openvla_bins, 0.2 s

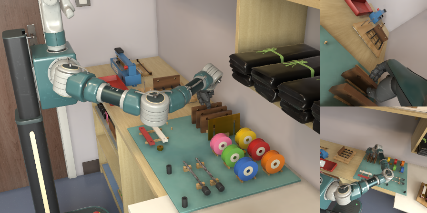R 200 -5 1751, 27 81 53, -34 -43 84, 22, tips 15 29 125, 24 65 126, 7 65 125, -10 40 66, -21 39 60. Base. Camera 833, -4 -90 -43

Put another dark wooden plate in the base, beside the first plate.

128 128 128 128 128 128 45 128 131 128 128 126 128 128 126 128 128 128 128 128 128 128 128 128 128
